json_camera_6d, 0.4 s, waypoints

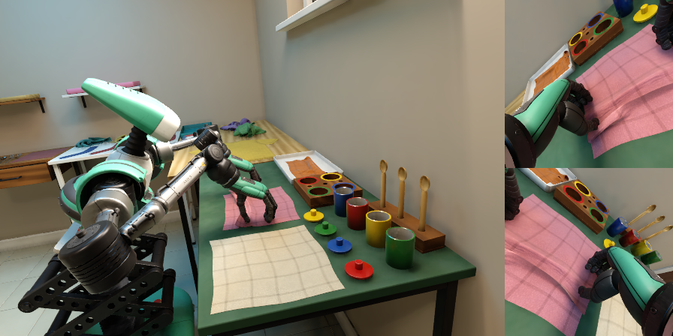R 13 137 838, 12 94 32, 98 -16 12, 38, tips 15 20 125, 21 74 125, 4 73 126, -12 74 122, -27 76 110. L -21 80 1022, 12 94 31, -98 17 -11, 38, tips 15 -20 124, 21 -73 125, 4 -73 125, -13 -74 122, -27 -76 109. Base. Camera 1189, -11 -94 -31
{"right": {"position": [0.013, 0.137, 0.838], "rotation": [-0.164, -0.303, 0.939, 0.979, -0.164, 0.118], "gripper": 0.038, "thumb": [0.015, 0.020, 0.125], "index": [0.021, 0.074, 0.125], "middle": [0.004, 0.073, 0.126], "ring": [-0.012, 0.074, 0.122], "little": [-0.027, 0.076, 0.110]}, "left": {"position": [-0.021, 0.080, 1.022], "rotation": [0.159, 0.294, -0.942, -0.980, 0.166, -0.114], "gripper": 0.038, "thumb": [0.015, -0.020, 0.124], "index": [0.021, -0.073, 0.125], "middle": [0.004, -0.073, 0.125], "ring": [-0.013, -0.074, 0.122], "little": [-0.027, -0.076, 0.109]}, "base": [0.000, 0.000, 0.000]}

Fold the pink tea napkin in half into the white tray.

{"right": {"position": [0.018, 0.141, 0.841], "rotation": [-0.165, -0.305, 0.938, 0.980, -0.160, 0.121], "gripper": 0.020, "thumb": [0.015, 0.022, 0.125], "index": [0.021, 0.066, 0.125], "middle": [0.004, 0.070, 0.126], "ring": [-0.012, 0.063, 0.122], "little": [-0.027, 0.070, 0.110]}, "left": {"position": [-0.015, 0.085, 1.025], "rotation": [0.160, 0.298, -0.941, -0.979, 0.170, -0.113], "gripper": 0.020, "thumb": [0.015, -0.024, 0.124], "index": [0.021, -0.066, 0.125], "middle": [0.004, -0.066, 0.125], "ring": [-0.013, -0.063, 0.122], "little": [-0.027, -0.067, 0.109]}, "base": [0.000, 0.000, 0.000]}
